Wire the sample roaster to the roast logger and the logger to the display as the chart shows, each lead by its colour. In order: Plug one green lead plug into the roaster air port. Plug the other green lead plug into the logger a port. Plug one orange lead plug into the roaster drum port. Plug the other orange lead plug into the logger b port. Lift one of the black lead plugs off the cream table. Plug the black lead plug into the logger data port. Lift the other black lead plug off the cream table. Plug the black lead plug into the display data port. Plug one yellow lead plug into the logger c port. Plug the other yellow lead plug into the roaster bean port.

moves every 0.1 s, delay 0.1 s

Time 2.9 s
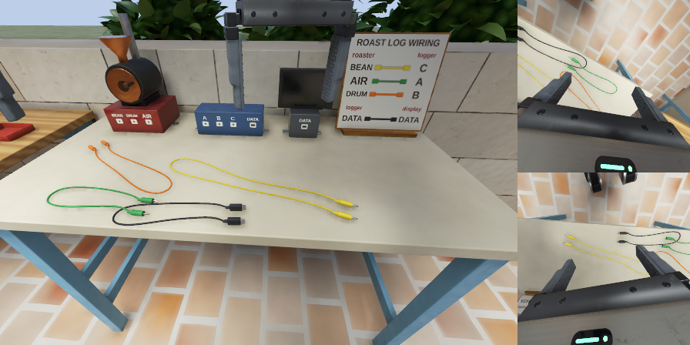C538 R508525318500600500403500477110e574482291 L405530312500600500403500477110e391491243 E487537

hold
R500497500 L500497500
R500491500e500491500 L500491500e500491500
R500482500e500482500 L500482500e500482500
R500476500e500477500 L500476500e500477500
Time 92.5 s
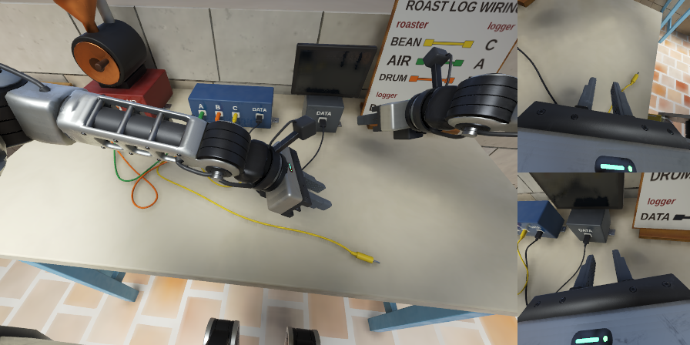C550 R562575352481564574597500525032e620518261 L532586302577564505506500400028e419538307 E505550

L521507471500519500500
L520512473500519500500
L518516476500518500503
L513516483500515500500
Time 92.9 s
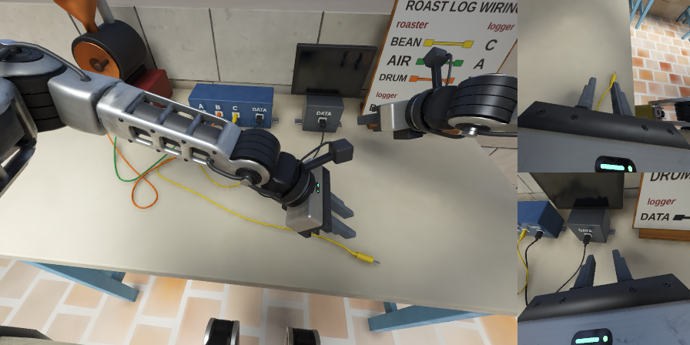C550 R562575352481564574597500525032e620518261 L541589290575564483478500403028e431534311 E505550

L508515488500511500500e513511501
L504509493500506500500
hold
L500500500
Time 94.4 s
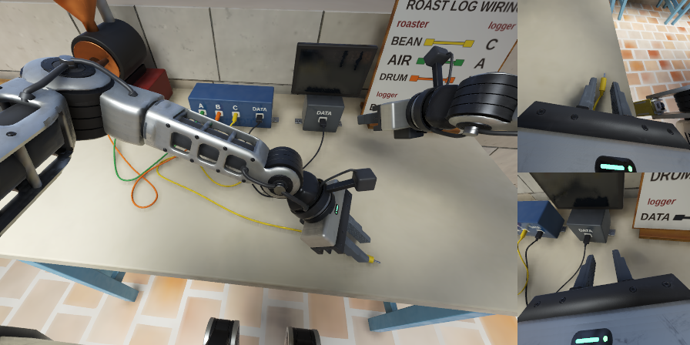C550 R563575352481564574597500525032e620517261 L548598283571564471462500408026e442539311 E505550

L502510499
hold
hold
L500500500500500500474
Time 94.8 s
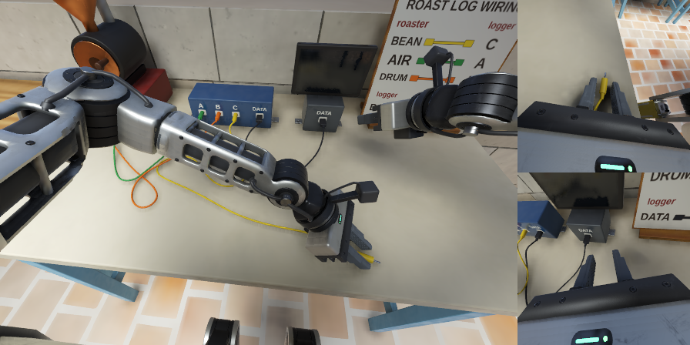C550 R563575352481564574597500525032e620517261 L549602282571564471462500408026e444542311 E505550

hold
hold
hold
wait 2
L497486502500495500500
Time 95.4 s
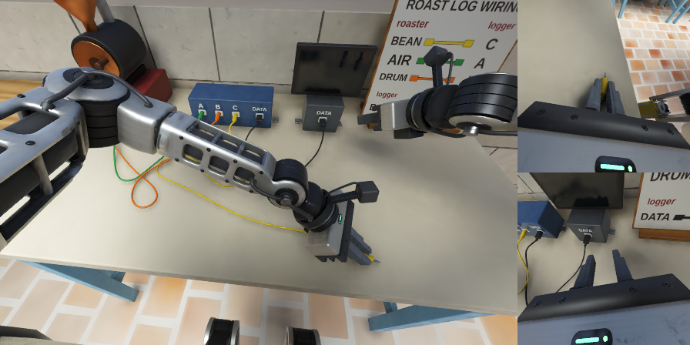C550 R562575352481564574597500525032e620517261 L549602282571564471462500408011e444542311 E505550

L491473505500490500500
L479471511500486500500
L468476517500484500500
L459485523500485500500
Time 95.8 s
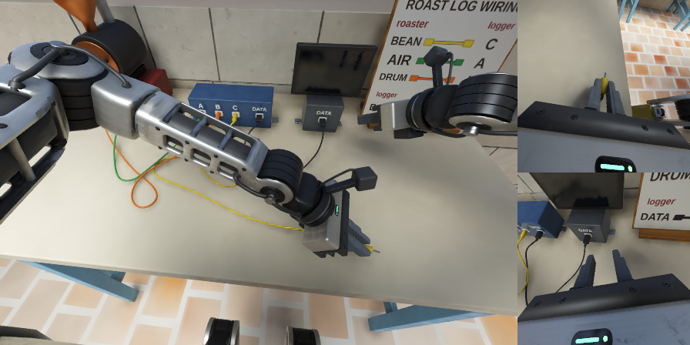C550 R562575352481564574597500525032e620517261 L543592286574565482477500403011e432535311 E505550

L454494525500487500500
L451499526500487500500
L451499526500487500500e448495477
L451499526500488500500
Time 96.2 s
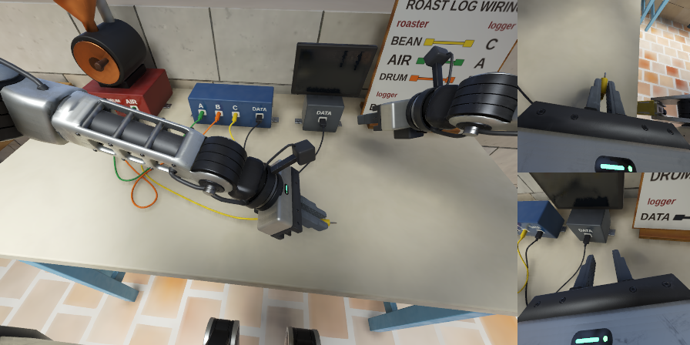C550 R562575352481564574597500525032e620517261 L526589295576564496495501400011e414536305 E505550

L452499526500488501500
L452499526500488500500
L451499526500487500500e462489466
L451499526500487500500
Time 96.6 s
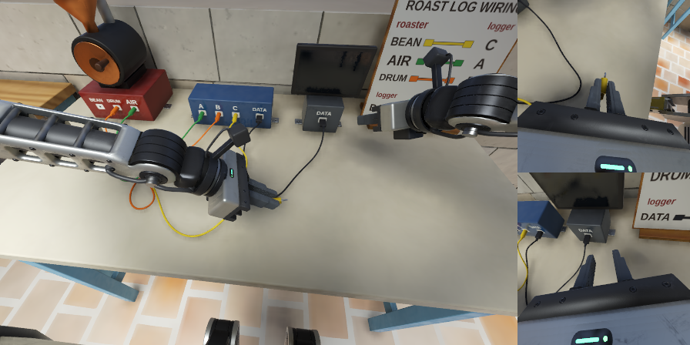C550 R562575352481564574597500525032e620518261 L505589306576564511513501401011e395532293 E505550

L451499526500488501500
L451499526500488501500
L451499527500487500500
L451499527500487500500
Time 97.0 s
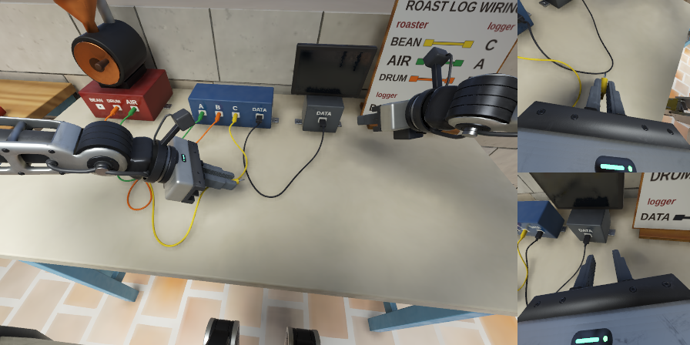C550 R563575352481564574597500525032e620518261 L481588319572565526534501406011e379529273 E505550

L451499526500487500500
L451499526500487500500
L451499526500488500500
L451499527500488500500
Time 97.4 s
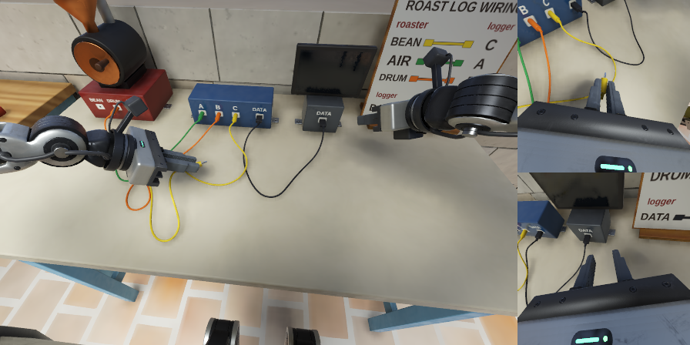C550 R563575352481564574597500525032e620518261 L463588329567564538549500413011e374530263 E505550

L451499527500487500500
L451499526500487501500
L451498526500487501500
L451498526500487500500
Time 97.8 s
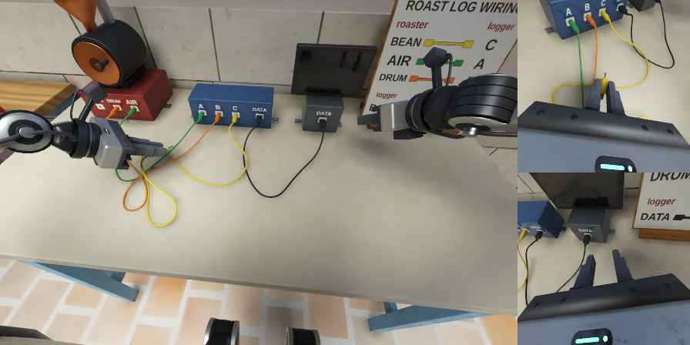C550 R563575352481564574597500525032e620518261 L442587340558564549565500424011e372531255 E505550

L451499526500487500500
L451499526500487500500
L451499526500487500500
L451499526500487500500
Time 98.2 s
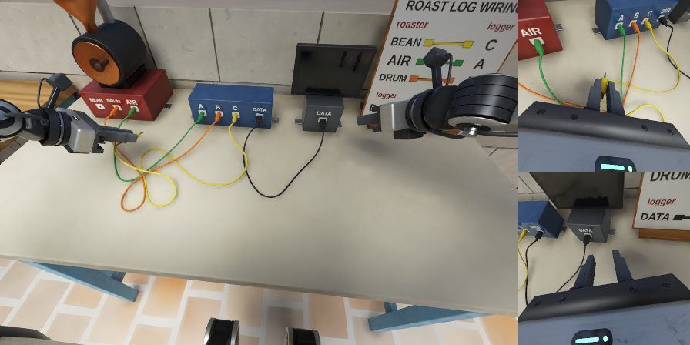C550 R562575352481564574597500525032e620518261 L418587352547564561579500439011e372531253 E505550

L451499527500487501500e501497510
L451499526500487501500e502496513
L452499526501487500500e503497514
L453500527501487500500e504499518
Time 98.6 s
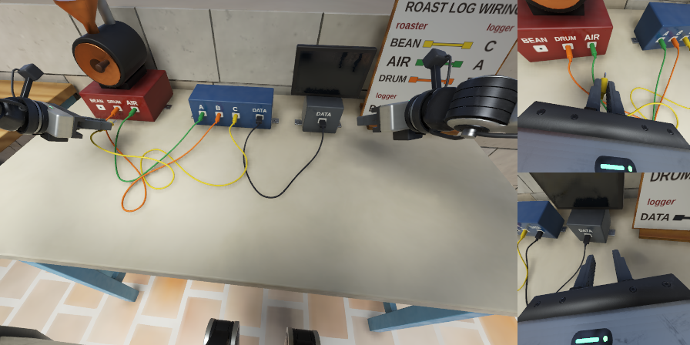C550 R562576352481564574597500525032e620518261 L399587362536565567588500453011e372531257 E505550

L456501528500486500500e506500522
L466506530500484501500e509500526
L477512531500483501500e512499530
Re500500500 L489514527500485500500e514497529
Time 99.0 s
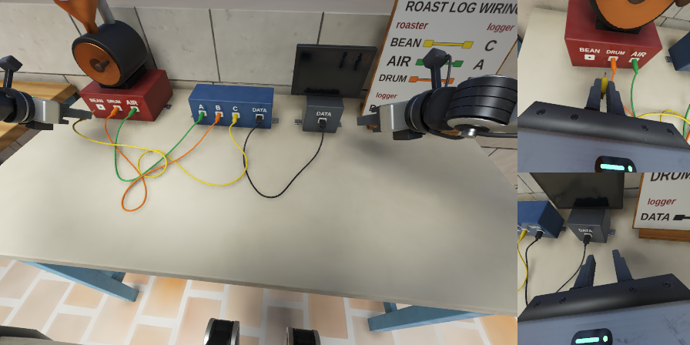C550 R562576352481564574597500525032e620518261 L381588375521564574596500472011e375530266 E505550

L497513521500488500500e512498523
L501507511e508499513
hold
hold
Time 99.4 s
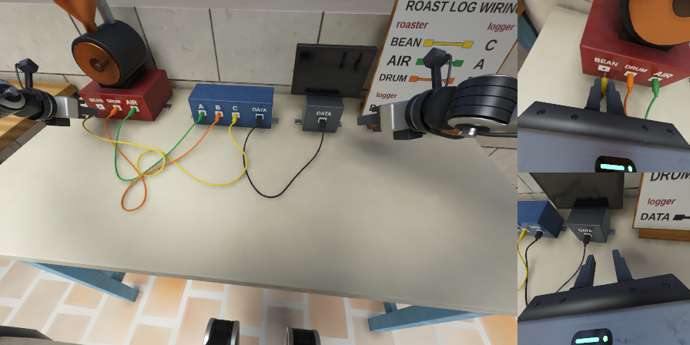C550 R562576352481564574597500525032e620518261 L378592383508564576599500489011e380529275 E505550

L501501500500500500500
hold
hold
hold
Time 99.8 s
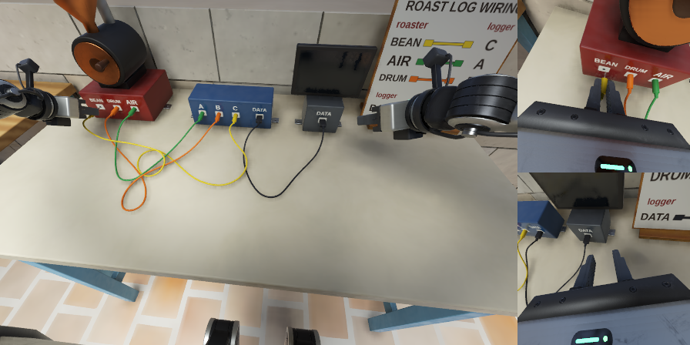C550 R563576352481564574597500525032e620518261 L379592384508564576599500489011e380529275 E505550

hold
L500500499
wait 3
L499501502500499500500
L498502504
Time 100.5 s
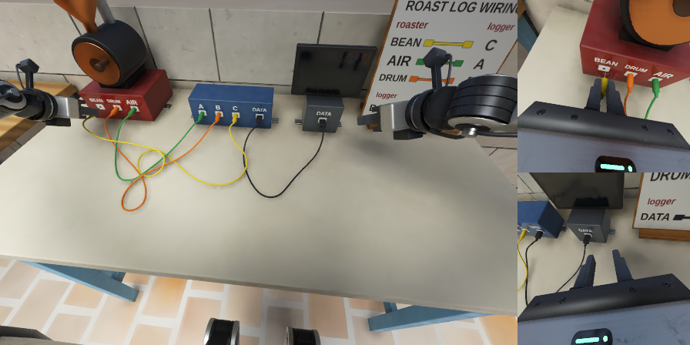C550 R563576352481564574597500525032e620518261 L379592383508564576599500489011e380529275 E505550

L498502504
L499501504
L500500506
L501500508
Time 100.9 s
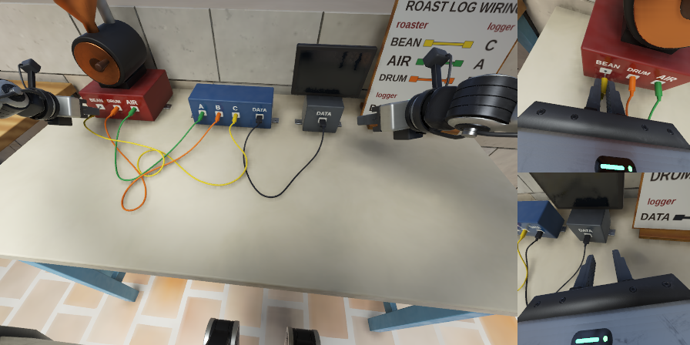C550 R563576352481564574597500525032e620518261 L378593385508564576599500490011e381530277 E505550

L501500509
L501499510
L501500512
L502500511
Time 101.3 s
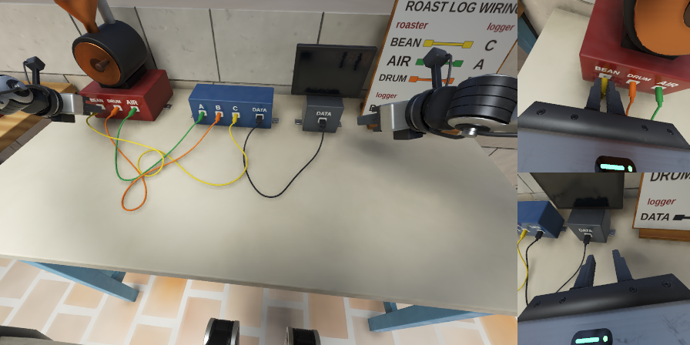C550 R562575352481564574597500525032e620518262 L378593388508565575599500490011e383531280 E505550

L501500510501499500500
hold
L500500502
L500499498
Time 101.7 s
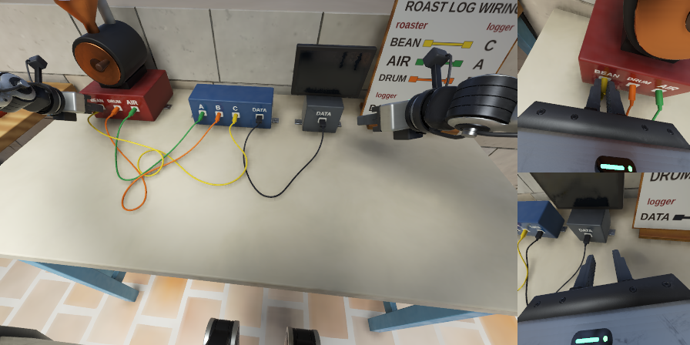C550 R562575352481564574597500525032e620518262 L378593390508565575600500490011e384532281 E505550

L500499497
hold
hold
L500499498500501500517
hold
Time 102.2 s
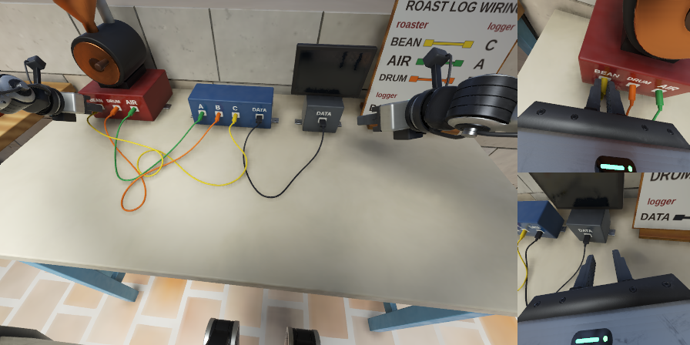C550 R563576352481564574597500525032e620518261 L378593389507565576600500491011e384531280 E505550

L500499498500500500500
hold
hold
hold
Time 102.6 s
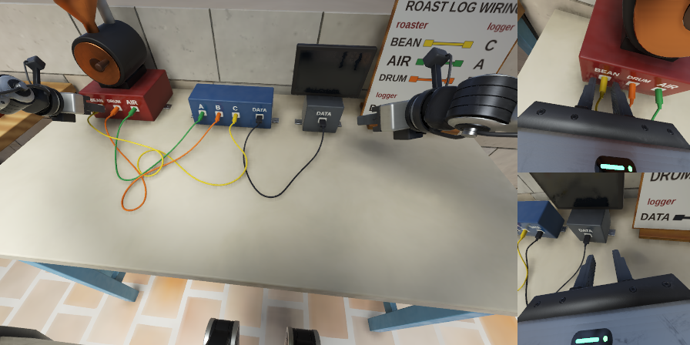C550 R562576352481564574597500525032e620518261 L378593389507565576600500490028e383531280 E505550

R509491493 L499490492
R520481486 L498480482500500500507
R529472480 L494472473
R532469478 L491471468500500500519e480495461
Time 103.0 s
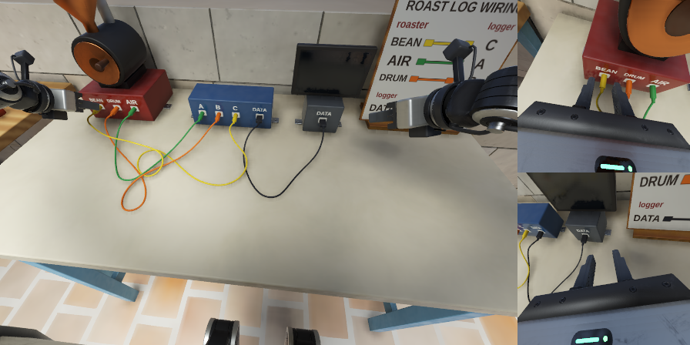C550 R568570348481564574597500525032e623517256 L378587384507564576600500490035e381528276 E505550

R527473480 L485471464e480505455
R520479485 L481472463500500500509
R511489492 L483478469
L488485478
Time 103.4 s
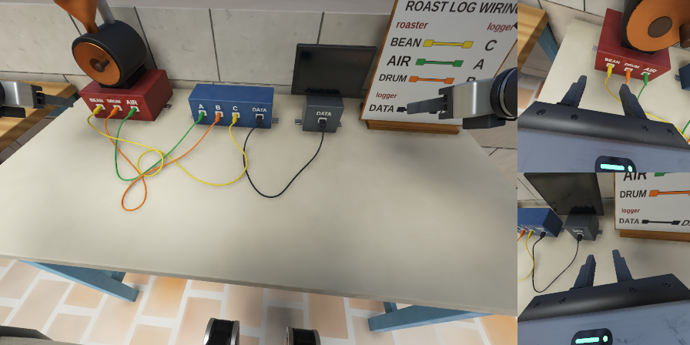C550 R579559340481564574597500525032e628520239 L370574367507564576600501490061e372529254 E505550

L493492488
R500500501
hold
hold
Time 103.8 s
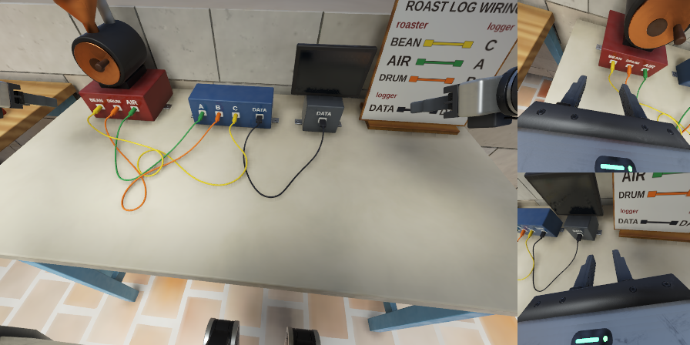C550 R579559340481564574597500525032e628520239 L369572364507564576600500490061e371530251 E505550

hold
hold
hold
hold
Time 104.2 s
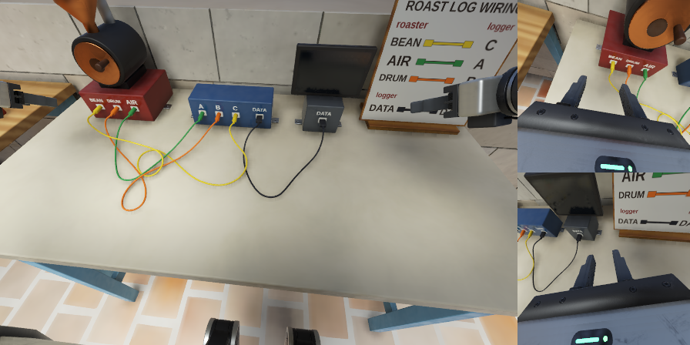C550 R579559340481564574597500525032e628520239 L369572364507564576600500490061e371530251 E505550

hold
hold
hold
hold
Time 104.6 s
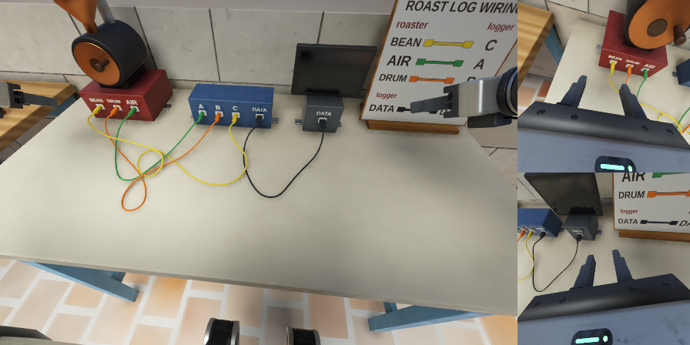C550 R579559340481564574597500525032e628520239 L369572364507564576600500490061e371530251 E505550

done
